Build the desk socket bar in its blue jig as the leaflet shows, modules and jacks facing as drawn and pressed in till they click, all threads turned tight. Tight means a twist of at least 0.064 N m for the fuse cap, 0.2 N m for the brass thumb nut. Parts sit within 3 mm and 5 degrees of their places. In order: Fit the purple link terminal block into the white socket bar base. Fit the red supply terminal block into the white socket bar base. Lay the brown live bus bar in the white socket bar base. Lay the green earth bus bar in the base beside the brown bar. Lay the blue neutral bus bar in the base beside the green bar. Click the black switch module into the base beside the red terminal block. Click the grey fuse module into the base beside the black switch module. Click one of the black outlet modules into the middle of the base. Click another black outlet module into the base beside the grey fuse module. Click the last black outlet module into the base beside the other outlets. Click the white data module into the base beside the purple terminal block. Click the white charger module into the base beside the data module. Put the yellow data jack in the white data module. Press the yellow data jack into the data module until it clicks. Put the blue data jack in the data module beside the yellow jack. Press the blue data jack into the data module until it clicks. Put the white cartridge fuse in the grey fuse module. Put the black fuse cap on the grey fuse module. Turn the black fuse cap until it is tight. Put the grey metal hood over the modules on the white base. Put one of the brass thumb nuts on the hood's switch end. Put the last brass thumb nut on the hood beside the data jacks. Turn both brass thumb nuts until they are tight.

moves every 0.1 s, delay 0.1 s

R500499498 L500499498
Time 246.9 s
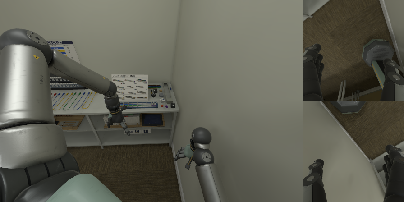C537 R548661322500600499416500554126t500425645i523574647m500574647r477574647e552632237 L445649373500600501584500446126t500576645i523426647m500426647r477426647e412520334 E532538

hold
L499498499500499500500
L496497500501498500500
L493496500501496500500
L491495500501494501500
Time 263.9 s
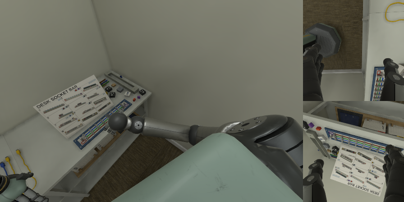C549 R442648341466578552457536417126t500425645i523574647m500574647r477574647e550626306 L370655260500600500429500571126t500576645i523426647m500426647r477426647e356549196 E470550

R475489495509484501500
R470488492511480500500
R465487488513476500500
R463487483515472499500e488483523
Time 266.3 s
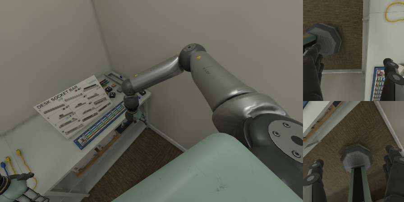C549 R472665346499600500595501530126t500425645i523574647m500574647r477574647e536554350 L370656259500600500429500571126t500576645i523426647m500426647r477426647e356548196 E470550

R507498502
R502498500
hold
hold
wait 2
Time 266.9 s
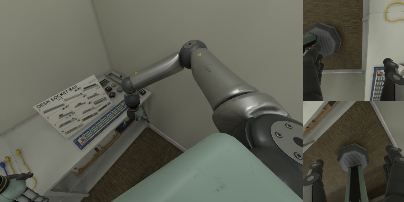C549 R473664347500600500595500530126t500425645i523574647m500574647r477574647e536553350 L370655259500600500429500571126t500576645i523426647m500426647r477426647e357549195 E470550

R502499499
R503499499
hold
hold
hold
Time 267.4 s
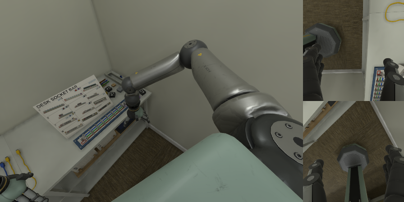C549 R473664347500600500595500530126t500425645i523574647m500574647r477574647e536553350 L370655259500600500429500571126t500576645i523426647m500426647r477426647e357549196 E470550

B503501500
B510504498
B518507497
B526510496
B533512495
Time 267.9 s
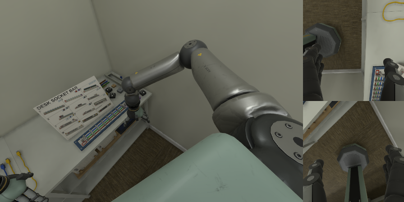C549 R473664348500600500595500531126t500425645i523574647m500574647r477574647e533553352 L369655260500600500429500571126t500576645i523426647m500426647r477426647e354549199 E470550

B539514493
B545516492
B548518492
B550518491
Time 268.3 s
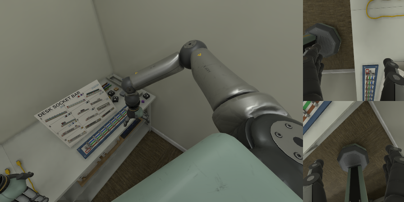C549 R473664347500600500595500530126t500425645i523574647m500574647r477574647e536553350 L370655260500600500429500571126t500576645i523426647m500426647r477426647e356549196 E470550

B552519491
B552519491
B551519491
B549517492
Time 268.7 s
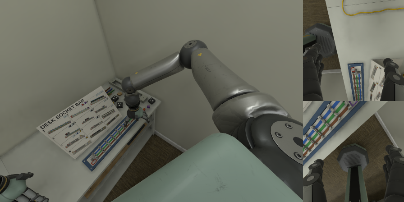C549 R473664347500600500595500530126t500425645i523574647m500574647r477574647e536553350 L370655259500600500429500571126t500576645i523426647m500426647r477426647e357549196 E470550

B543516493
B538514494
B532512494
B525509496
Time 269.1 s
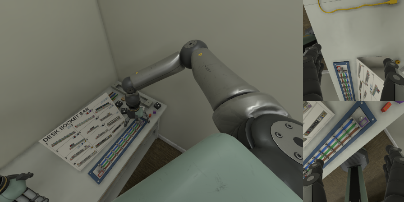C550 R474664346500600500595500530126t500425645i523574647m500574647r477574647e536553350 L370655259501600500429500571126t500576645i523426647m500426647r477426647e356548196 E470550

B517507497
B510503498
hold
hold
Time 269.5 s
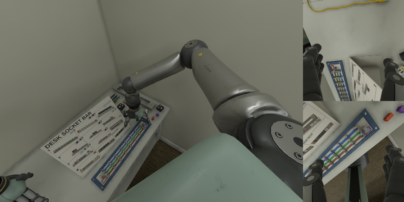C549 R474664346500600500595500530126t500425645i523574647m500574647r477574647e538553350 L370655259501600500429500571126t500576645i523426647m500426647r477426647e358548195 E470550

hold
hold
hold
hold
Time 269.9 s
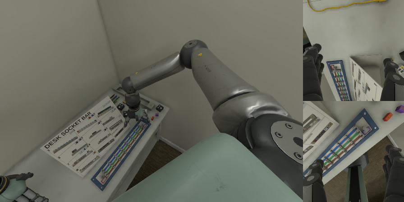C549 R473664347500600500595500530126t500425645i523574647m500574647r477574647e536553350 L369655260500600500429500571126t500576645i523426647m500426647r477426647e356549196 E470550

hold
hold
hold
Ri500502499r500502499
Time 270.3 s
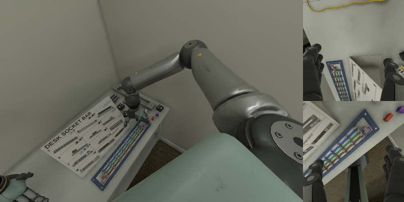C549 R473664347500600500595500530126t500425645i523574647m500574647r477574647e536553350 L370655259500600500429500571126t500576645i523426647m500426647r477426647e357549195 E470550

Ri500509496r500509496
Ri500517491r500517491
Ri500517491r500517491
Ri500521486r500521486
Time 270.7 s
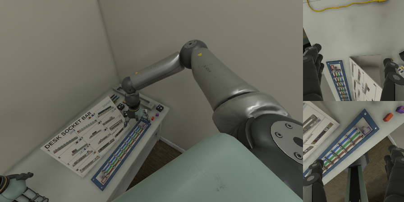C549 R473664347500600500595500530126t500425645i523587640m500574647r477587640e536553350 L370655259500600500429500571126t500576645i523426647m500426647r477426647e357549195 E470550

Ri500515489r500515489
hold
hold
hold
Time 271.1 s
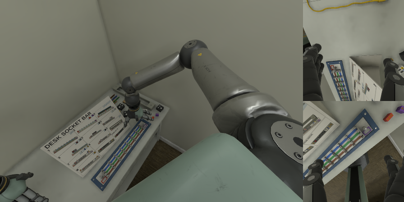C549 R473664347500600500595500530126t500424645i523601630m500574647r477601630e536553350 L370655259500600500429500571126t500576645i523426647m500426647r477426647e357549196 E470550

R507502507500502500500t500504500m500497500
R515506515500504499500t500507500m500493500
R525510525500505499500t500510500m500490500
R532513534501507499500t500511500m500489500
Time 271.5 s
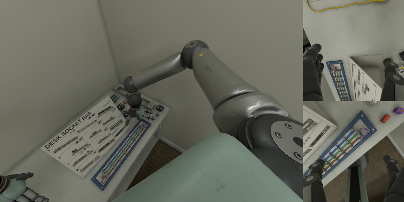C549 R477666351501600500596499527122t500429645i523602629m500569647r477602629e540554350 L370655259500600500429500571126t500576645i523426647m500426647r477426647e357549196 E470550

R536515538501509498500t500510500m500489500
R536516539500509498500t500508500m500489500
R537516540500509498500t500506500m500489500
R537516541501509498500t500505499m500489499
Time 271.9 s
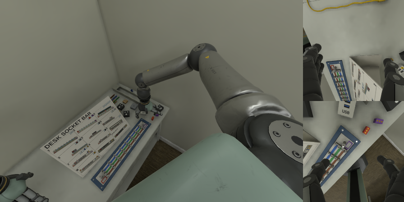C549 R493673368504600500599496514098t500440646i523602629m500556647r477602629e548557350 L370655259500600500429500571126t500576645i523426647m500426647r477426647e356549195 E470550

R534516538501509499500t500506499m500489499
R531518533501508499500t500507499m500489500
R523521524501506499500t500508499m500489500
R514523513500503499500t500509500m500495500
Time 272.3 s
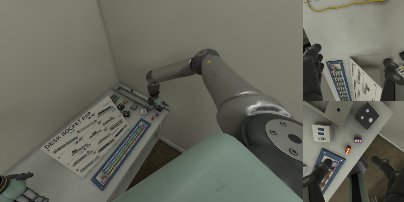C549 R507681384506600500600494502079t500446645i523602629m500543646r477602629e549563349 L370655259500600500429500571126t500576645i523426647m500426647r477426647e356549195 E470550

R507522506t500509500m500495500
R502518502t500510500
R501510499501500500500t500509500
Rt500500501m500495500
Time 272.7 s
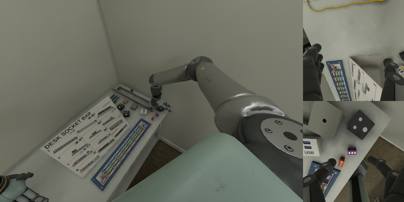C549 R509690386507600499600493500064t500456645i523602629m500537646r477602629e546569348 L370655259500600500429500571126t500576645i523426647m500426647r477426647e357549195 E470550

R501499499t500510499i500497503m500480496r500497503
Rt500502500i500501500m500500501r500501500
R501500499500501500500t500505500m500502501
R501506498500504500500t500504500m500505502
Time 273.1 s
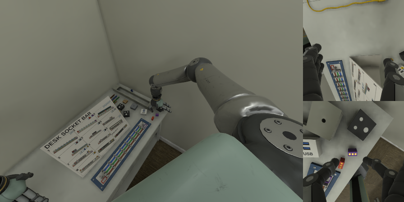C549 R509690387507600500600493500049t500461645i523602630m500528646r477602630e546569348 L370655259500600500429500571126t500576645i523426647m500426647r477426647e356549195 E470550

R502512498500507500500t500505500m500497500
R502514498500507500500t500505500m500494500
R502515498500505500500t500505500m500494500
R501515498t500505500m500494500
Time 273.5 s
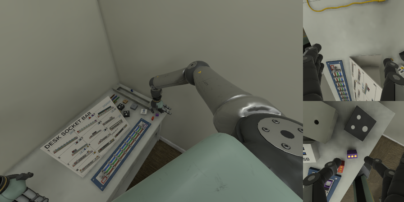C549 R510696386507600499599493491045t500465645i523601630m500529647r477601630e544574347 L370655259500600500429500571126t500576645i523426647m500426647r477426647e356549195 E470550

R501514499t500505500m500494500
R501508499t500505500m500494500
R501502499t500505500m500494500
Rt500505500m500494500
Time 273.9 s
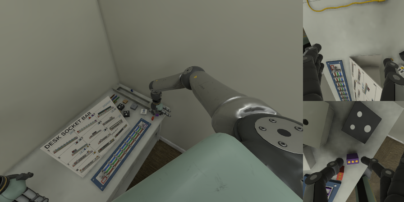C549 R510701386507600499599493490032t500471645i523601630m500521647r477601630e542577346 L370655259500600500429500571126t500576645i523426647m500426647r477426647e357549195 E470550

Rt500505500m500494500
Rt500505500m500494500
Rt500505500m500494500
Rt500502500m500496499
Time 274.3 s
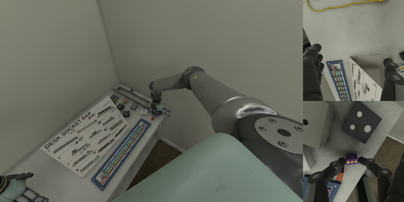C549 R510701386507600499599493490023t500475645i523601630m500516647r477601630e542577346 L370655259500600500429500571126t500576645i523426647m500426647r477426647e356549195 E470550

Rt500512496i500499500m500481492r500499500
Rt500521491i500496503m500468482r500496503
Rt500526488i500494505m500463477r500494505
Ri500494505r500494505
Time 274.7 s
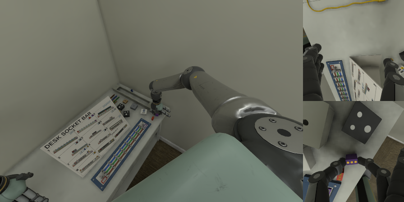C549 R510701386507600499599493490019t500477644i523595636m500514646r477595636e542577346 L370655259500600500429500571126t500576645i523426647m500426647r477426647e356549195 E470550

Rt500526489i500496503m500463478r500496503
R501497499i500496502m500463477r500496502
R501488499i500497502r500497502
R500477498501502500500i500497502r500497502
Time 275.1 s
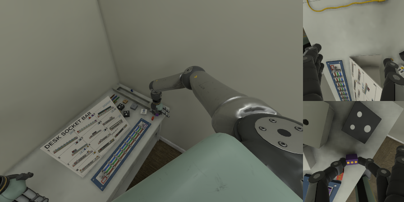C549 R510699386507600499599493490019t500478644i523589639m500514646r477589639e543575347 L370655259500600500429500571126t500576645i523426647m500426647r477426647e357549195 E470550

R496474494500510500500i500494503r500494503
R492477489500520500500i500496502r500496502
R489485485500530500500e502496501
R487492484500538500500i500496502r500496502
